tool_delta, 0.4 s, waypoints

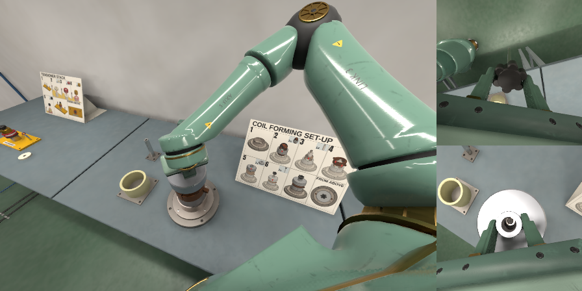R -103 374 287, -19 88 44, 92 0 39, 41. L -672 247 74, 0 100 0, -66 0 75, 50. Base. Camera 617, 0 69 72, 100 0 0

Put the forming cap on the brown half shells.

R484499527500500500489 L500500499500500500489 B500500500
